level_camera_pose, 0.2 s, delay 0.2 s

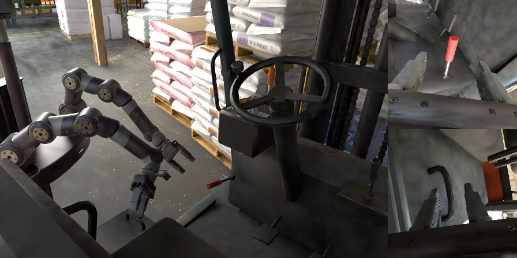R -192 770 856, -17 38 -91, -30 -90 -32, 39. L -25 843 1247, 75 53 -38, -51 84 17, 80. Camera 1744, 0 46 89, 100 -1 0
R452692464483538409470410468039 L494711562575553462449584517080

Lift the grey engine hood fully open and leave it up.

R450696457483538409470410468032 L494711562575553462449584517079
